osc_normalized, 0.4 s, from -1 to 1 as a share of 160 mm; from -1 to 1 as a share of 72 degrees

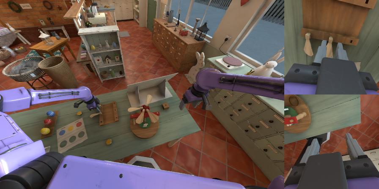R 441 -209 1069, 0 0 -100, 32 -95 0, 70. L 448 402 876, 2 -7 -100, -91 -42 1, 27. Base. Camera 125 11 1530, 62 8 -78, 13 -99 0

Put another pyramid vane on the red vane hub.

[0.000, 0.000, 0.000, 0.000, 0.000, 0.000, -0.49, 0.004, 0.008, -0.054, 0.000, 0.000, 0.000, 0.43, 0.000, 0.000, 0.000]
